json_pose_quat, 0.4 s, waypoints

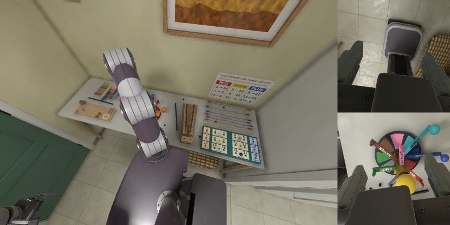R 355 -520 282, 8 -5 -100, 24 -97 7, 94. L 423 159 312, 0 0 -100, 0 -100 0, 94. Base. Head -75 58. Camera -40 -69 923, 14 -51 -85, -97 -26 0
{"right": {"position": [0.355, -0.520, 0.282], "rotation": [0.032, 0.991, 0.123, 0.039], "gripper": 0.094}, "left": {"position": [0.423, 0.159, 0.312], "rotation": [0.001, -1.000, 0.000, 0.001], "gripper": 0.094}, "base": [0.000, 0.000, 0.000], "head": [-1.308, 1.011]}

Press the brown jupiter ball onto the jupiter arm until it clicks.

{"right": {"position": [0.465, -0.490, 0.256], "rotation": [0.026, 0.985, -0.152, 0.076]}}
